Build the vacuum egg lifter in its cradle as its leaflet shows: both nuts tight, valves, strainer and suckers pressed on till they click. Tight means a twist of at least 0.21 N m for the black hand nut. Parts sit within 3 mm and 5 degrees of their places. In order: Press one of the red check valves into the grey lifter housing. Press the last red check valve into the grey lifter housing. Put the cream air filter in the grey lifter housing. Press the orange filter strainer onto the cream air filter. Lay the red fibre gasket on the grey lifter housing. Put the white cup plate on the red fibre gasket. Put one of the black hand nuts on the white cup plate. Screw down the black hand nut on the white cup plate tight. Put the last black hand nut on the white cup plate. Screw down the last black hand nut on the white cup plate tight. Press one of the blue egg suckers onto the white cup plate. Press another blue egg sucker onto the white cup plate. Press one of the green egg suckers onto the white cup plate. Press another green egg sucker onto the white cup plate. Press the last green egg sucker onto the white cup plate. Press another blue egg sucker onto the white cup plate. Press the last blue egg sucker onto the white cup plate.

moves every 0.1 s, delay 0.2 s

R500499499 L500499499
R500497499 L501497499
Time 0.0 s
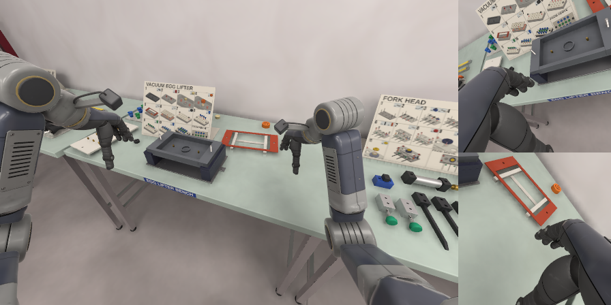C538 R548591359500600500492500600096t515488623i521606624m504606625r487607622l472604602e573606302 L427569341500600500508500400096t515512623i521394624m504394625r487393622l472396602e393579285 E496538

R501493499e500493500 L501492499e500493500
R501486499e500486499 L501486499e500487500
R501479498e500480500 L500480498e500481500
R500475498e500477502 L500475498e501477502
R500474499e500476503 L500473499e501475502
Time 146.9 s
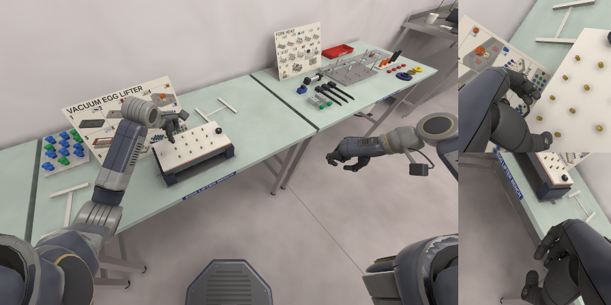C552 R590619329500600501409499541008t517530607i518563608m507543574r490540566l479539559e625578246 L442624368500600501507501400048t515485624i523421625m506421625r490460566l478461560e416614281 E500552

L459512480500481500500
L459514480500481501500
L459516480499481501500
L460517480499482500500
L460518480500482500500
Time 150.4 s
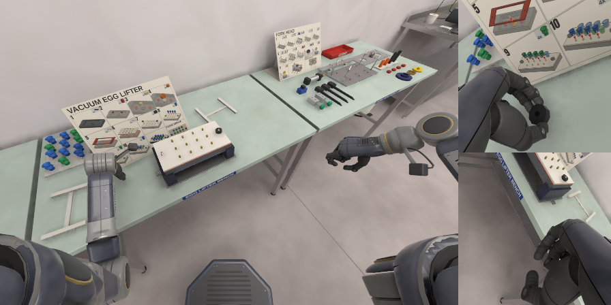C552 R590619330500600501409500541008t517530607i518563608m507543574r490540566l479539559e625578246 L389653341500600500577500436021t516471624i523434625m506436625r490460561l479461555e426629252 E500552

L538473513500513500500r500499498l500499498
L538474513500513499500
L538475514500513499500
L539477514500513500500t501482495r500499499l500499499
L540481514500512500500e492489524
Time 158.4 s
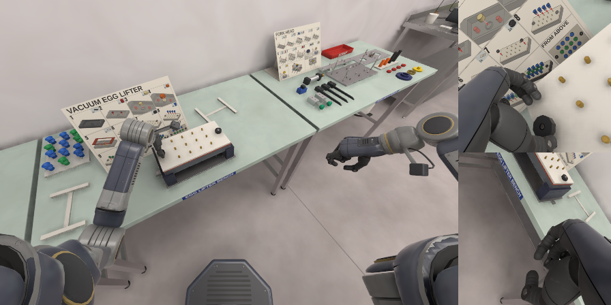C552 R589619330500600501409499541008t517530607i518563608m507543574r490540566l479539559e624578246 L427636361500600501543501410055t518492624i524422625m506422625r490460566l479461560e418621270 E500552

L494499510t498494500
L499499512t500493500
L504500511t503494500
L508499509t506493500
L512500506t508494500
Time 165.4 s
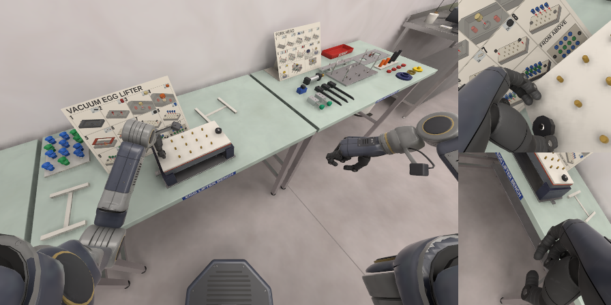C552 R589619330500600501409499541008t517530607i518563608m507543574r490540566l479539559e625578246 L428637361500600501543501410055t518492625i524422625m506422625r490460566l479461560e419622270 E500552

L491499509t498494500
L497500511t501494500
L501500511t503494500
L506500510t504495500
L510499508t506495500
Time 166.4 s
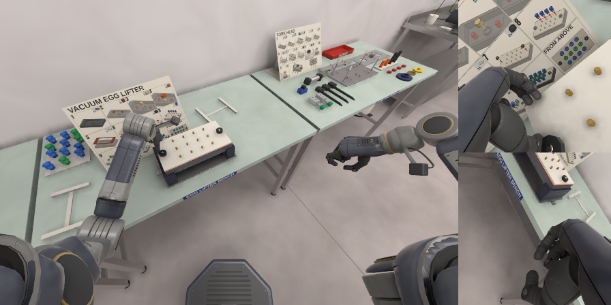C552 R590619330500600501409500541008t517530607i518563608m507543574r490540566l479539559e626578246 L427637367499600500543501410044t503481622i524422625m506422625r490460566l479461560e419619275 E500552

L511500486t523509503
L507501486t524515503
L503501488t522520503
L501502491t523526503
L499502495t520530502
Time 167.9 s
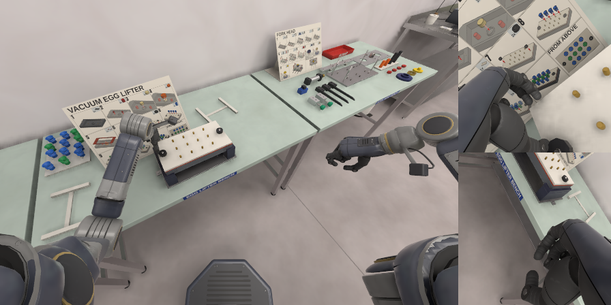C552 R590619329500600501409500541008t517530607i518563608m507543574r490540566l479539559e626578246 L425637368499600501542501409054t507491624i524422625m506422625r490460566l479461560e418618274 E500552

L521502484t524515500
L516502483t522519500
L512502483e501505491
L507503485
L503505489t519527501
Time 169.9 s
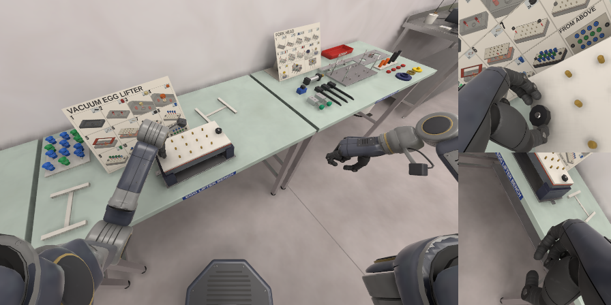C552 R589620330500600501409499541008t517530607i518563608m507543574r490540566l479539559e624578247 L430637357499600500568500427038t518475623i524422625m506422625r490460566l479461560e422622272 E500552

Lt496507501
Lt493507501
L499499497t493506500
L499500497
hold
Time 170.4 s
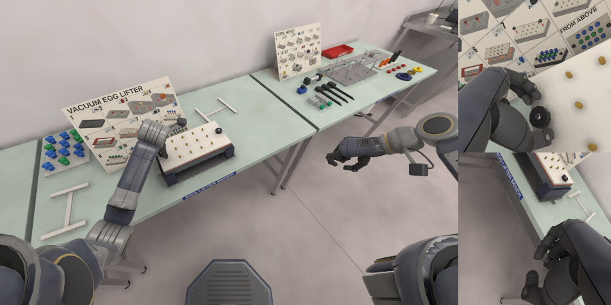C552 R590620330500600501409499541008t517530607i518563608m507543574r490540566l479539559e625578246 L430637357499600500569500427046t518482625i524422625m506422625r490460566l479461560e422622273 E500552

hold
hold
L500499499
L501499500t500495500i500504500m500504500
Lt500488500i500512500m500512500
L500500499t500488500i500512500m500512500
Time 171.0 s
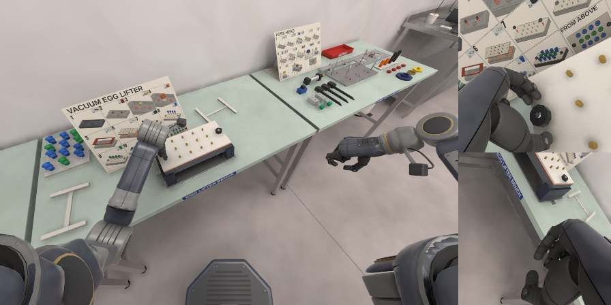C552 R590620330500600501409499541008t517530607i518563608m507543574r490540566l479539559e625578246 L430637357499600500569500427048t515485624i524422625m506422625r490460566l479461560e422622272 E500552

Lt500489500i500512500m500512500
Lt499497500i500505500m500505500
Lt500503500i500501500
Lt500490497i499505498m500505498r500500499l500499499
Lt502478494i498510497m499509496r500500497l500500497
L499500498500504500500t503471489i498513495m499513494l501500497
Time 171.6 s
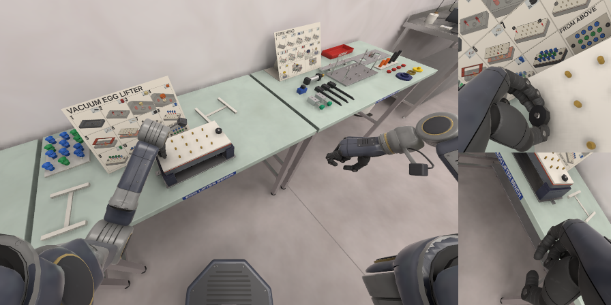C552 R590620330500600501409499541008t517530607i518563608m507543574r490540566l479539559e625578246 L430637357499600500569500427025t515475625i524435626m506435626r490460566l479461560e422622272 E500552

L499500499500522500500t502472490r500500497l501500497
L499500499500542499500t502472490i498514495m500514494r500500497l501499497
L499499499500552499500t500473490m500512495r500500497e484501479
L500499499501550500500t495473490i497516495r500500497l500500498
L500499499501531500500t493474490r500499497l500500498
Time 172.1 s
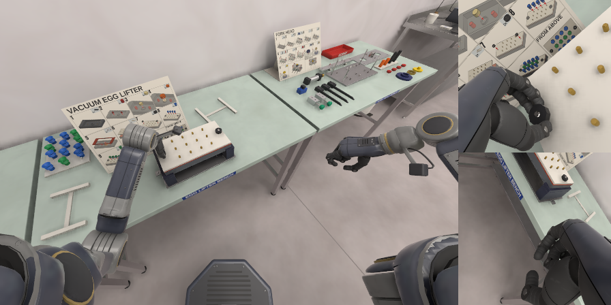C552 R590620330500600501409499541008t517530607i518563608m507543574r490540566l479539559e625578246 L430638357500600499533499406019t521472624i524436625m506438625r490460561l479460555e420623267 E500552

L501499499501512500500t489475491m500508497l500500498
hold
Lt491476492i499516495m501505498r500499498l500499498
L502499499500504500500t492478492l500499499
L501500499499520500500t494479493i499515496l500499499
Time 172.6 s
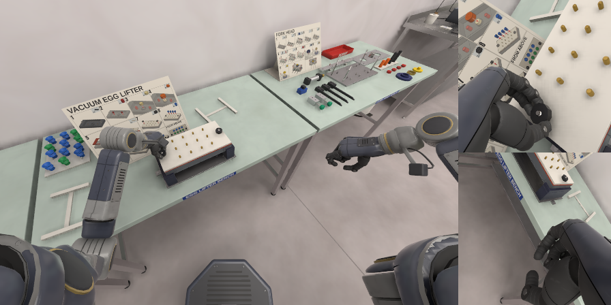C552 R590620330500600501409500541008t517530607i518563608m507543574r490540566l479539559e625578246 L430638357499600501496501400019t518471624i523435626m505440625r490459558l479460552e416623263 E500552

L501500499499534500500t497480493i499514496r499499499l500499499
L501499499500526499500i498513496m500506497
Lt497481494i498513496m500504498r500498499
Lt494482494m500502498
Li499514495r500499500
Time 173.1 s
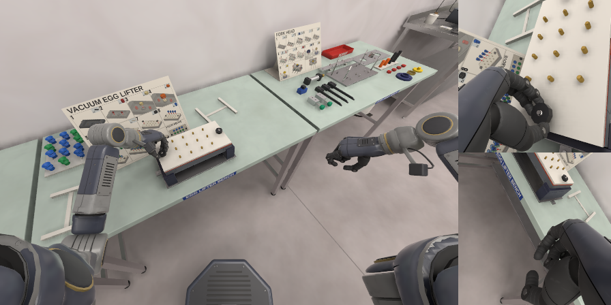C552 R590620330500600501409500541008t517530607i518563608m507543574r490540566l479539559e625578246 L430637357500600501463501407019t517472624i523434626m506441624r490458556l478458551e412620264 E500552

Lt496486496i499511497m500502499
Lt499495499i500504499m500501500
Lt501501500i500499500m500500501
Lt501502500i500498500m500498500
Lt500503500i500497500m500497500
Lt500503500i500496500m500496500
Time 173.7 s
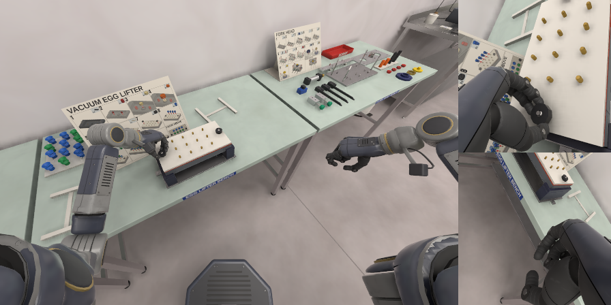C552 R590620330500600501409500541008t517530607i518563608m507543574r490540566l479539559e625578246 L430637357500600501462501407021t516473624i524434626m506439625r490457556l478458551e412620264 E500552

Lt500510500i500491500m500485500r500500503l501502502
Lt499507500m501484500r500502506l501502505
Lm500490500r500503507l500501504
Lm500499500r500501504l500501503
Li500500499r500500502l500500503
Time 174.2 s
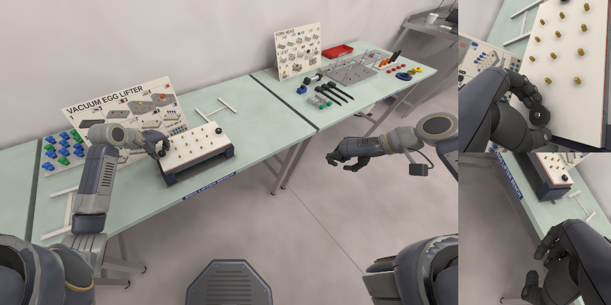C552 R590620330500600501409499541008t517530607i518563608m507543574r490540566l479539559e625578246 L430637357500600501462501408042t516482624i524425626m506425625r490457559l479460553e411620265 E500552

Lr500500502l500500503
L500498498500497500500r500501503l500500503
L500499498500479500500r500500502
L500500499499460500500r500500501l501500501e515509497
L500499499500451500500
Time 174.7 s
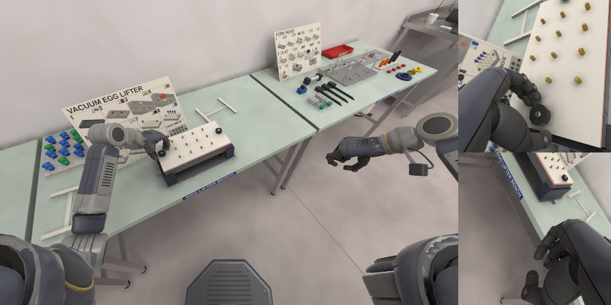C552 R590620330500600501409500541008t517530607i518563608m507543574r490540566l479539559e625578246 L430637357500600500463500407044t515483624i524424625m506424625r490459565l478461558e412620264 E500552

L499499499501449501500
L500499499500448501500
L500499500500452500500e510494527
L499499500501470501500
L498499499501489501500
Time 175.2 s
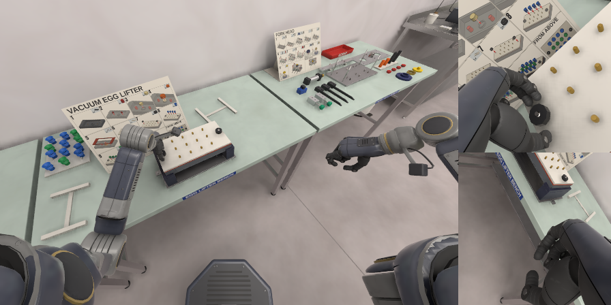C552 R590620330500600501409500541008t517530607i518563608m507543574r490540566l479539559e625578246 L430637357500600500547500412044t515483624i524424625m506424625r490459566l479461559e421623268 E500552

L499499498500498500500
hold
Lt500496500i500503500m500504500
L499500500t500488500i500511500m500511500
Li500511500m500511500
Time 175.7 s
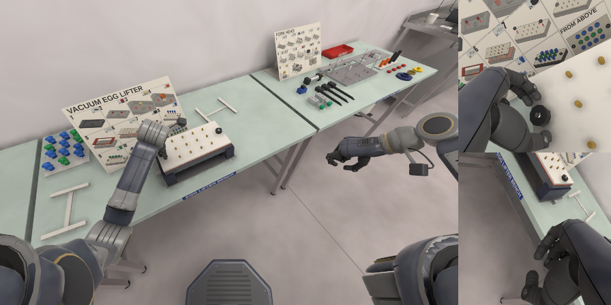C552 R590619330500600501409500541008t517530607i518563608m507543574r490540566l479539559e625578246 L430637357500600501569500427044t515483624i524424625m506424625r490459566l479461559e422622272 E500552

Lt500489500i500511500m500511500
Lt500499499i500498500m500499500
Lt501490497i499500499m500501498r500500498l500500499
Lt502479493i499506497m500506496r500500497l500500497
Lt503474491i499510497m500509496r500500497
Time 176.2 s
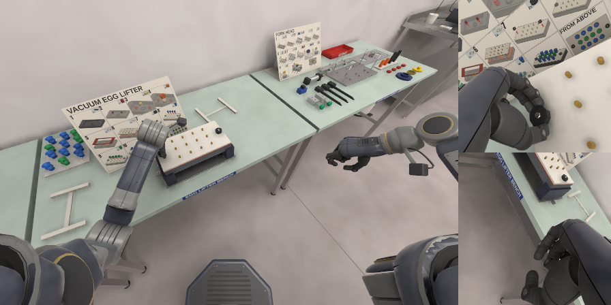C552 R590620330500600501409499541008t517530607i518563608m507543574r490540566l479539559e625578246 L430637357500600500569500427024t515474625i524435625m506435626r490459566l479461559e422622272 E500552

L499499500500503500500t503476492r500500497l501499497
L499499500500522500500t504474491i498512497m499511496r500500497
L499499500500542500500m499512496r500500497l501499498
L499499500500552500500t502474491r500500497l500500498e484501479
L500499501501551499500t497474491i499514496m500509497l500500498
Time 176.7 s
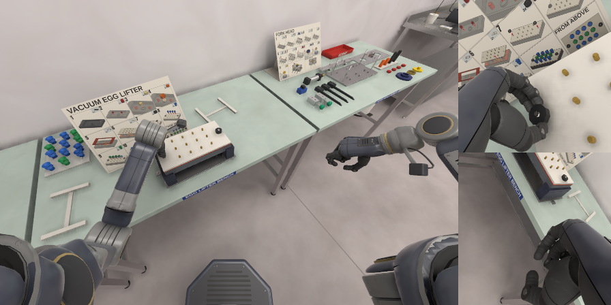C552 R589620330500600501409499541008t517530607i518563608m507543574r490540566l479539559e625578246 L430637357500600500558500419021t516471624i523435624m506437624r490459561l479460555e421623270 E500552

L502499501501532499500t493475491m501507497r500499497l500500498
L503499500501512500500t490475490l500499498
hold
Lt488474490m500505498r499499499
L503499499500504499500
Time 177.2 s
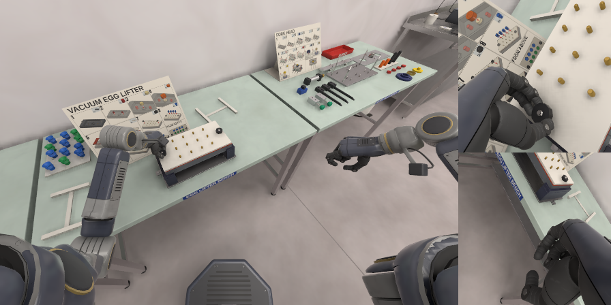C552 R590619330500600501409500541008t517530607i518563608m507543574r490540566l479539559e625578246 L430637357500600500496500400018t524471624i522434625m505441623r490459557l479459552e416622264 E500552

L504500500500520500500t487474490r499499499
L503500500500535500500t487475489r500499499
L503499500500527499500
L503499500500511499500t485475489
L504499499
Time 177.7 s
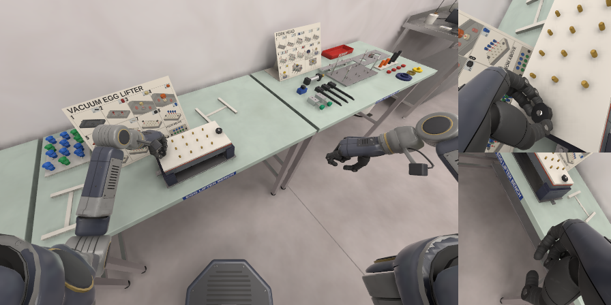C552 R590619330500600501409500541008t517530607i518563608m507543574r490540566l479539559e625578247 L430637357499600501471500404018t523470624i523433625m504441624r490458556l478459551e412620265 E500552

Lt485475490i499515495m502503498
Lt493481494i500511497m501502499
Lt495494498i500504499m500501499
Lt500501500i499499500m500499500
Lt499502500i499497500m500498500
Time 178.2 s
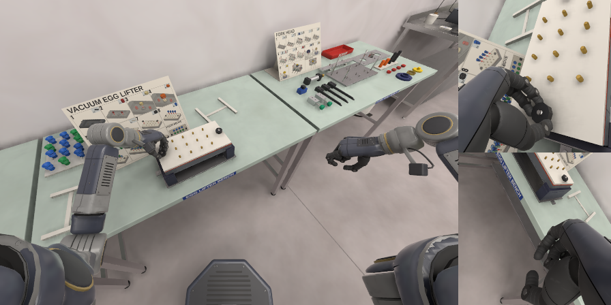C552 R590619330500600501409500541008t517530607i518563608m507543574r490540566l479539559e625578246 L430637357500600501463501407019t523471624i524433625m504441623r490457556l478459551e412620265 E500552

Lt499503500i499496500m500496500
Lt499503500i500495500m500495501
Lt495512500i500489500m501483501r500502504l500500503
Lt494511500i501493500m502482501r500501504l500501503
Lt494507500m502488501r500502507l501502506
hold
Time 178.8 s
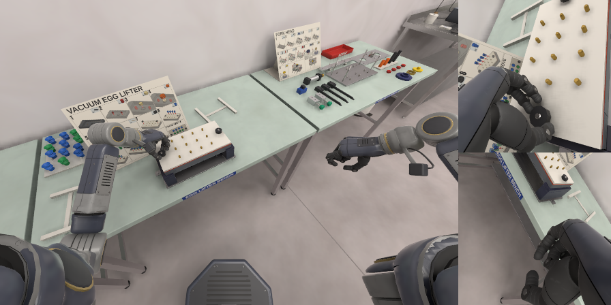C552 R590620330500600501409500541008t517530607i518563608m507543574r490540566l479539559e625578246 L431637357500600501462501408033t522478624i523426625m504433624r490458557l478459552e411619265 E500552

L498498499t498500500r500501505l500500503
L498488498m500501500r500500502l500500502
L496477495500501500500t499497500i500503500m500503500r500500502l500500502e488490507
L486479486500506500500t500494500
L473487475500512500500t499498500i500502500
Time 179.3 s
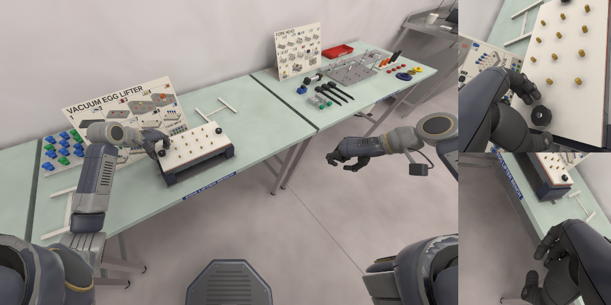C552 R590620330500600501409500541008t517530607i518563608m507543574r490540566l479539559e625578246 L430635357500600501462500408048t516485624i524422625m506421625r490460565l478460558e410619265 E500552

L467497470500516500500t500494500i500503500m500503500r500500499
L466505469499517500500t500501500i500501500m500501500r500499500
L467510470499517500500i500499500r500500501
L468513470500517500500m500499500r500500501
L468515470500518500500i500499500
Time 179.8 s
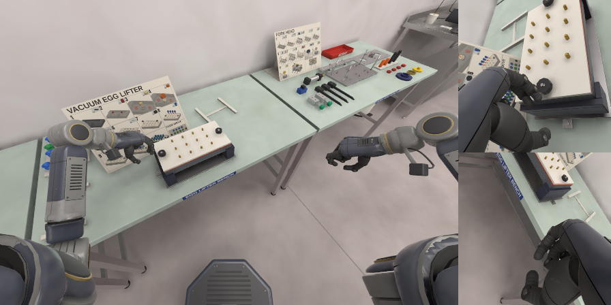C552 R590619330500600501409499541008t517530607i518563608m507543574r490540566l479539559e625578246 L417630345499600500442500418039t515479624i524426625m506425625r490460565l479461559e405617259 E500552

L469516470499518500500
L469516471499518500500
L469517471500517500500
L468517471500517500500
L469516472499517500500e487490492
